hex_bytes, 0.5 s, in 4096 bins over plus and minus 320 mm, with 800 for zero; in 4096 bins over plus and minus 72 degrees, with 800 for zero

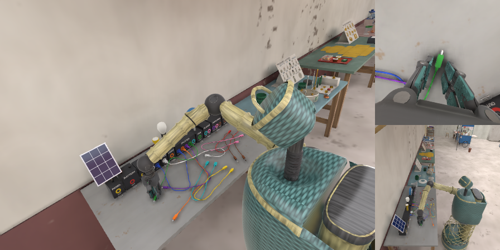R -322 950 837, 0 100 0, -98 0 22, 31. Base. Camera 976, -7 52 85, 99 14 0

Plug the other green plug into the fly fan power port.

7FE7FE821800800800B97800800800
